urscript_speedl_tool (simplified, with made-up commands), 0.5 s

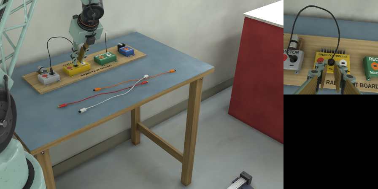R -303 696 1432, -32 87 37, 79 3 61, 19. Camera 783, 0 53 85, 100 0 0

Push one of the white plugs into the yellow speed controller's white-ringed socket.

speedl(in_tool([-0.069, -0.037, -0.118, 0.09, -0.31, 0.58]), a=5)
rq_move(211)
